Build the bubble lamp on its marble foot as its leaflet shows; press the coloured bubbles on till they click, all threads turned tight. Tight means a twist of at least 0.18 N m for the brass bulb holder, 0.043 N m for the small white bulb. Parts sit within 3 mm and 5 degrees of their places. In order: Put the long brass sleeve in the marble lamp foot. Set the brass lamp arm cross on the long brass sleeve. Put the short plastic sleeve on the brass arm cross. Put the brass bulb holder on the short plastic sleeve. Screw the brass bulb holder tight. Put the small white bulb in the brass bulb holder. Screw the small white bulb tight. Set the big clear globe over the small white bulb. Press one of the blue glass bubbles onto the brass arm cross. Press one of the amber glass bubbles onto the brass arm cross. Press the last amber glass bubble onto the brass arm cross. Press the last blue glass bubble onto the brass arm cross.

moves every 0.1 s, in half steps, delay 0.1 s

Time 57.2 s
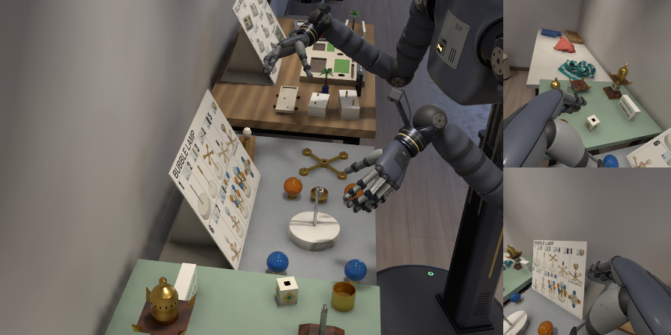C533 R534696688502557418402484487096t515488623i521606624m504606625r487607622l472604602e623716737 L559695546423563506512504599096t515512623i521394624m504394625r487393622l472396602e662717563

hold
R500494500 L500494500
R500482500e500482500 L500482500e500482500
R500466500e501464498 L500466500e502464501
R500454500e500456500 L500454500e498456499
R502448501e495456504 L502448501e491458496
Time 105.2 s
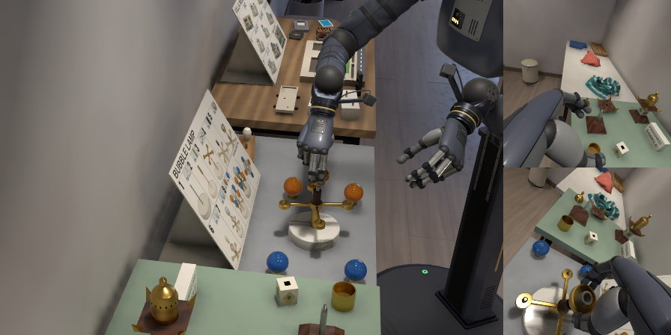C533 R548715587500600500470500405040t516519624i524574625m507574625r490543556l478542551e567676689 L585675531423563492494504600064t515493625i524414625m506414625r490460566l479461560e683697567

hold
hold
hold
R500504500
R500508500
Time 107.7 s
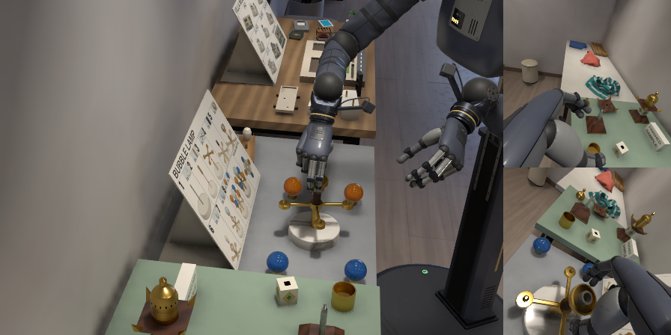C533 R548719586499600500470499404060t515509624i524584625m507584626r490540563l478540557e569677688 L585675531423563492494504600064t515493625i524414625m506414625r490460566l479461560e683697566

R486500496r500500502
R484498492
R495498485r500500501l500499501
R525500476500494500500
R545500465500490500500
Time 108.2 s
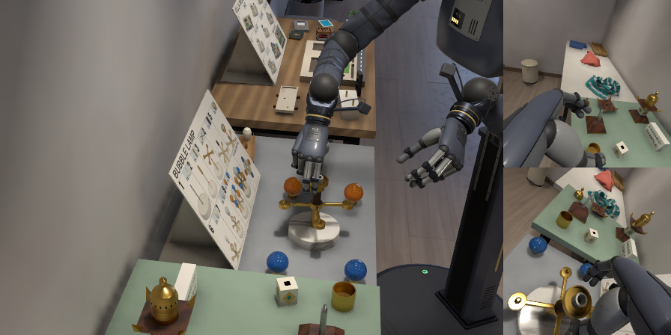C533 R546719585500600500470500404061t514508624i524584625m507584626r490540566l479539559e568676686 L584675531423563492494504600064t515493625i524414625m506414625r490460566l479461560e683697566

R534500448498488499500t503505500
R506500439499488502500t503508500
R475500448499488502500t500510500
R450500470500488500500t496509500
R440502504500488500500t492506500
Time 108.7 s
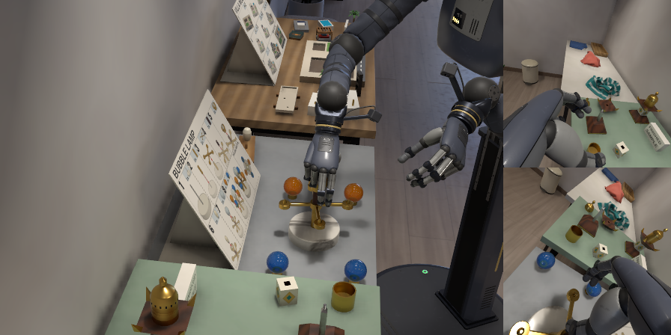C533 R551719572500600500481500402062t522508624i524584625m507584626r490540566l478539559e570673674 L585674531423563492494504600064t515493625i524414625m506414625r490460566l479461560e683697567

R448502535499488502500t491500500
R476502558499486502500t493495500
R506504564500486500500t496491501 L499498504
R538502548500488500500t500490501e494516556 L503498502
R560502522500488500500t503492501e502514537
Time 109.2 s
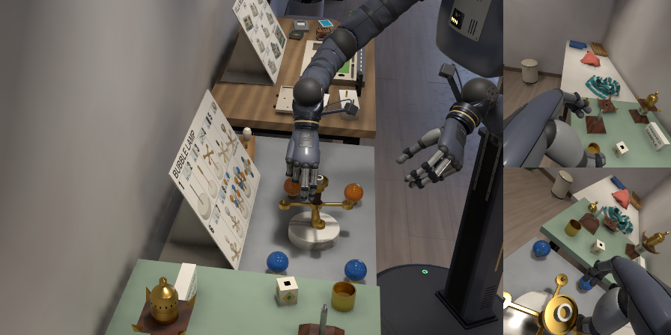C533 R542719580499600499492499400054t510515624i524584625m507584626r490540566l478539559e566672680 L584675532423563492494504600064t515493625i524414625m506414625r490460566l479461560e682697566

R563502491500488500500t505496500
R550500463501488498500t506500500
R524500444499488497500t506504500 L499502497
R493498441498488499500t503507500
R463498454499488502500t498509500
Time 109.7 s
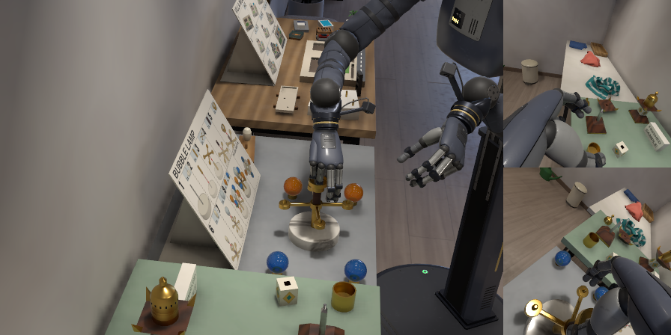C533 R555719577500600499504499400068t518501624i524584625m507584626r490540566l478539559e568673679 L585674532423563492494504600064t515493625i524414625m506414625r490460566l479461560e683697567

R444500480499488502500t494508500
R440502516499488502500t491504500
R452502545500488500500t490497500
R481504566502488501500t493491500
R515504565500488500500t498488501
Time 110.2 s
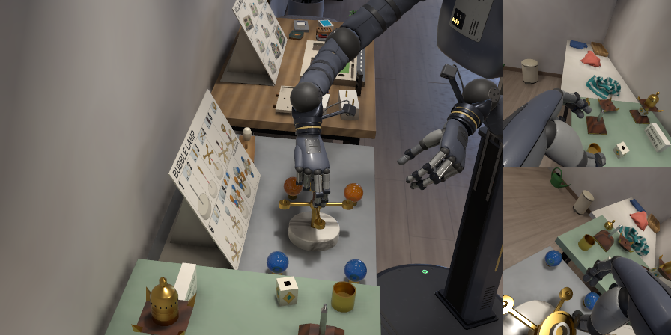C533 R545719572500600499514499401049t516520624i524584625m507584626r490540566l478539559e566668672 L585675531423563492494504600064t515493625i524414625m506414625r490460566l479461560e683697567

R546502542500488500500t503490501
R562500512500488500500t505494501
R559500479500488500500t505498500
R541502455500488500500t505502500
R511500443500488500500t503506500
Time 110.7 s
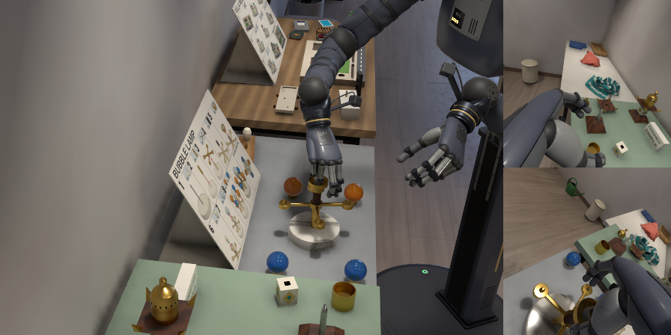C533 R555720582500600499526499403068t513502624i524584625m507584626r490540566l478539559e567673681 L585674532423563492494504600064t515493625i524414625m506414625r490460566l479461560e683697567

R480500446500488500500t499509500e499464432
R454500465500488500500t494508500e488452445
R437500494499488502500t491504500e478450469
R439502527499488502500t490498500e477466502
R457502555500488500500t493492500e479490532
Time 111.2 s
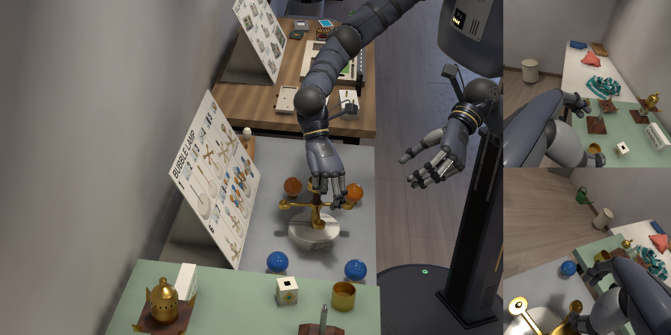C533 R551719571500600499537499407052t519518624i524584625m507584626r490540566l478539559e566664667 L585675531423563492493504600064t515493625i524414625m506414625r490460566l479461560e683697567

R493504569500488500500t497489501
R526502562500488500500t502489501
R553500532500488500500t506494501
R559500501500488500500t506497500
R550502471501488498500t505501500
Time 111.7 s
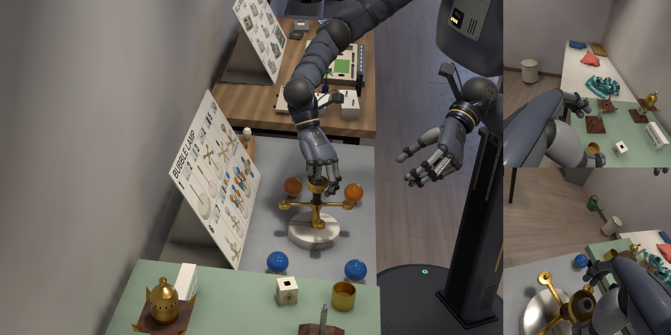C533 R552720585500600499547499412064t511505624i524584625m507584626r490540566l478539559e562665679 L584674532423563492494504600064t515493625i524414625m506414625r490460566l479461560e683697567

R532502451501488498500t503504500
R501500443500488500500t500508500e510472430
R470500451499488502500t495509500e503454426
R445500474499488502500t492507500e501450441
R437502494499490502500t490500500e497456453
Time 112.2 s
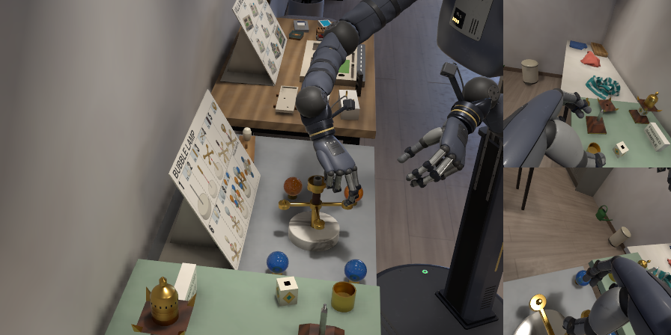C533 R558720574501600499557499418058t524511624i524584625m507584626r490540566l478539559e565661666 L585674532423563492494504600064t515493625i524414625m506414625r490460566l479461560e683697567

R448502499499494502500t491494500e505468460
R463500505t494491500e504480476 L497498505
R468498531t499494500e484492518 L499498504
R471500555t502497501e468502556
R497502567t503499501
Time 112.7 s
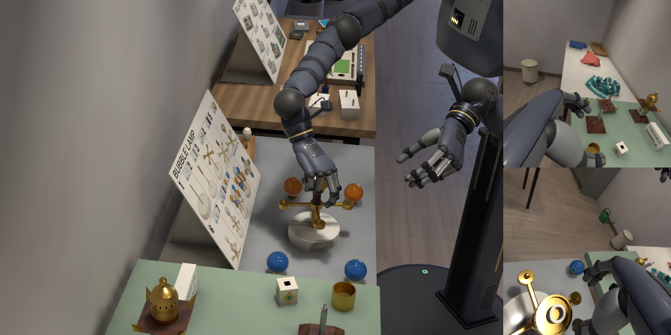C533 R547720575500600499561499421059t511510624i524584625m507584626r490540566l478539559e564654660 L584675531423563492494504600064t515493625i524414625m506414625r490460566l479461560e682697567

R522502562
R519502536
L503498499
R502500497
hold
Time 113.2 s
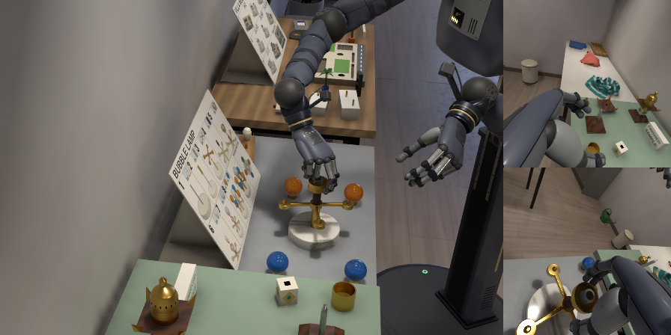C533 R548720587500600498561499421060t514509625i524584625m507584626r490540566l478539559e558657677 L584674532423563492494504600064t515493625i524414625m506414625r490460566l479461560e683697567

R499498497
R498496492
R498494484
R501496479
R510498485 L501502498
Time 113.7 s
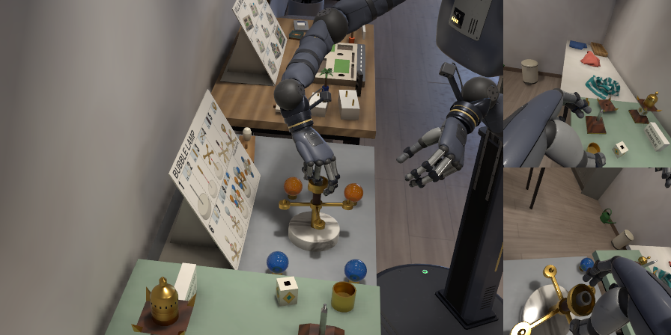C533 R548720585500600499561499421060t514509625i524584625m507584626r490540566l478539559e558656674 L584674532423563492494504600064t515493625i524414625m506414625r490460566l479461560e683697567

R528500504
R547500516t501503500
R557500501t503506500
R554500476500498500500t503509500
R536500452t501510500e513496458
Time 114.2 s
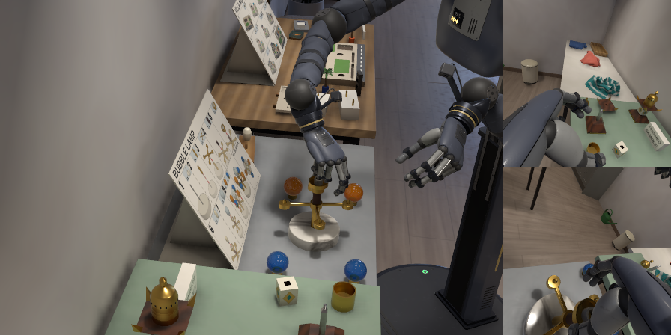C533 R554720585500600499561499421066t514503624i524584625m507584626r490540566l478539559e558657677 L584675532423563492494504600064t515493625i524414625m506414625r490460566l479461560e683697567

R519502445t498510499e515492448
R514502461t495507499
R513500494
R509498537t498497501
R496498564t499496501
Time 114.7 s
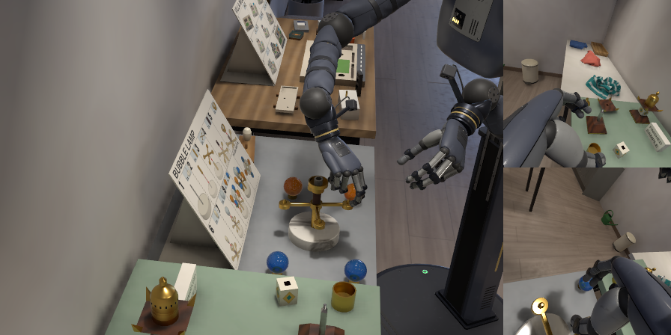C533 R562720575500600499562500421056t516514624i524584625m507584626r490540566l478539559e561657669 L585675531423563492494504600064t515493625i524414625m506414625r490460566l479461560e683697567

R471500562t500496501
R447502542t500498500
R434504509
R438504488501500498500
R467500488
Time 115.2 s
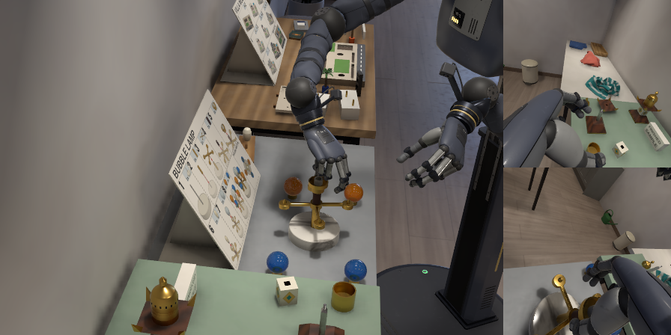C533 R553720588500600499562499421060t515509625i524584625m507584626r490540566l478539559e557657679 L585675532423563492494504600064t515493625i524414625m506414625r490460566l479461560e683697567

hold
hold
R499500502
hold
hold
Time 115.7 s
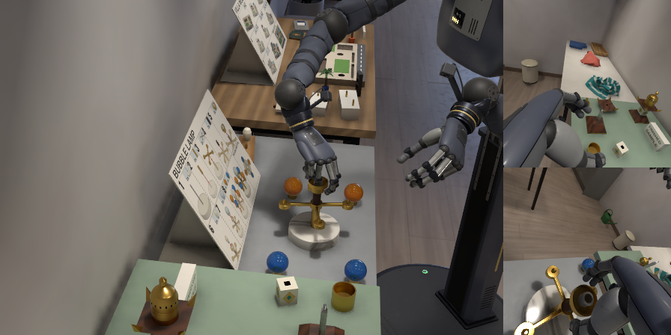C533 R548720586500600499562499421060t515509625i524584625m507584626r490540566l478539559e558657676 L585674532423563492494504600064t515493625i524414625m506414625r490460566l479461560e683697567

Rt500505500i500495500m500495500
hold
Rt500505500i500495500m500495500
Rt500504500i500495500m500494500
Rt500504500i500495500m500494500
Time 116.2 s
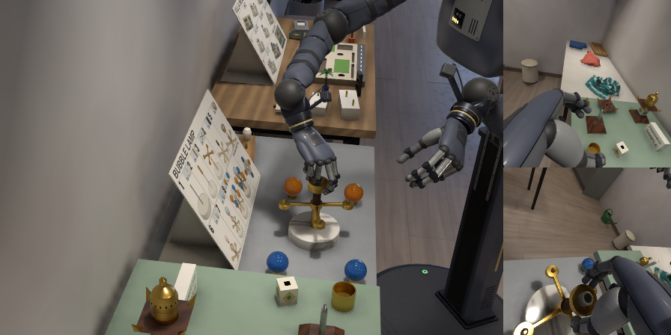C533 R548720586500600499562499421051t515514625i523579625m507580626r490540566l478539559e558657675 L585675531423563492494504600064t515493625i524414625m506414625r490460566l479461560e683697567

Rt500504500i500495500m500494500
Rt500499500i500495500m500494500
Rt500502499i500499499m500498499
Rt501517497i499494498m499493497r500500498l501501499
Rt502530493i499488497m499488495r500500497l501500497
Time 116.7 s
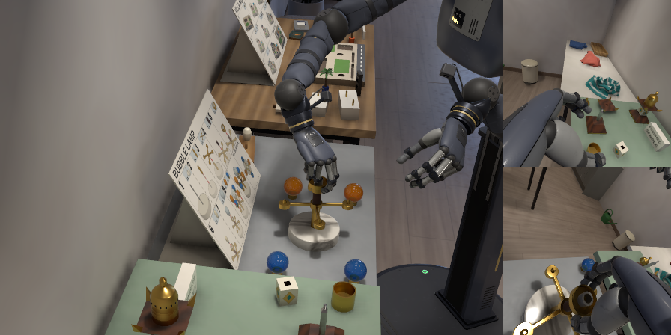C533 R549720586500600499562499421044t515514625i524574625m507573626r490540566l478539559e558657675 L585675531423563492494504600064t515493625i524414625m506414625r490460566l479461560e683697567

Rt503535490i499484497m499484494r500500497l501500497
Rr500500497l501500497
Rt503534490i498483496m500482494r500500497
Rr500500497l500500498
Rr500500497l500500498
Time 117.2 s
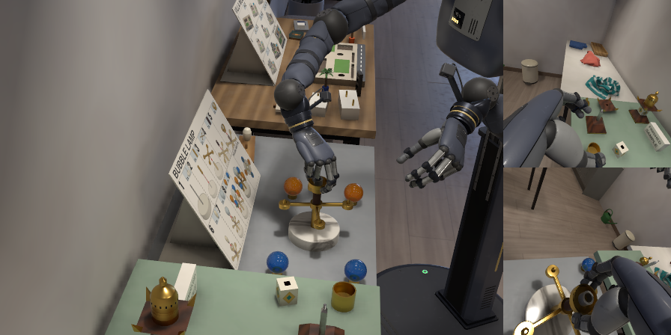C533 R548721586500600499562499421040t515518624i524573625m506573625r490540561l479539555e558657675 L585675531423563492494504600064t515493625i524414625m506414625r490460566l479461560e683697567

R500498500500506500500
R502498501500522500500r500501498l500501498e489496524
R500498500500538500500
R500498500500544500500
R502498501500546500500m499483494r499501498l500501499
